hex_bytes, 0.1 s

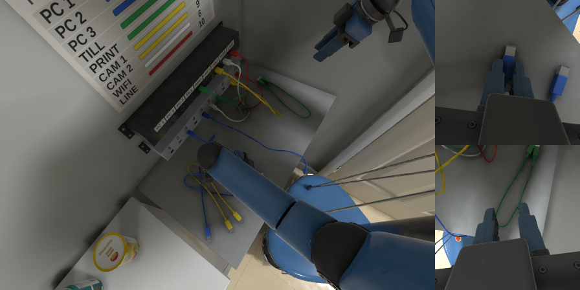R 239 422 475, -46 87 15, 29 0 96, 28. L 37 646 192, 50 87 3, 6 -1 -100, 13. Base. Camera 1464, -11 90 43, 99 13 0

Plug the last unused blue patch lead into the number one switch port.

800800800800800800B358128047D18097F47D5FFF800800800
